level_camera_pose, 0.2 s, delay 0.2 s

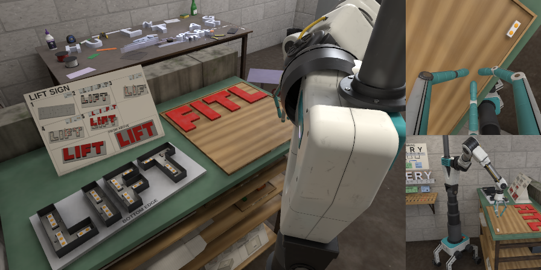R 306 615 913, -1 100 0, 60 0 -80, 22, tips 0 -17 199, 15 9 199, -15 9 200. Base. Camera 1549, -2 60 80, 100 3 0
R577654478499600500560500420022t500500500i500500500m500500500 B500500500

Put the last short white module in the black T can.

R603655487500600500559500419022t500501500m500499500
